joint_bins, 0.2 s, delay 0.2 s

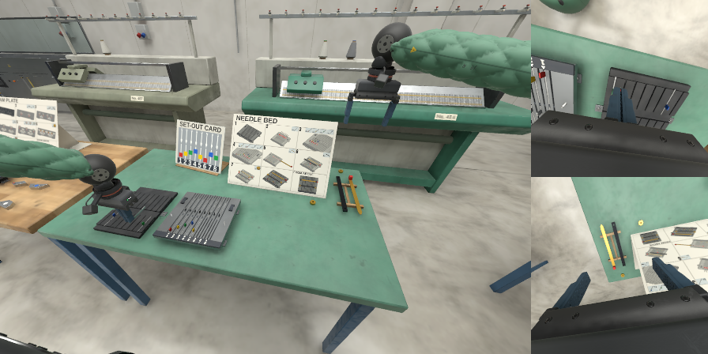R joints 108 41 -92 95 -76 98 -125, 802 -185 370, 0 0 -100, 0 100 0, 110. L joints 0 119 -29 129 97 -50 29, 470 577 84, 0 1 -100, 0 100 1, 1. Torso joints 666. Base. Head 12 37. Camera 145 21 590, 78 16 -60, 20 -98 0

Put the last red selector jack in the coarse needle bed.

128 128 128 129 128 128 128 255 106 122 159 139 116 120 156 0 129 128 128 128 128 128
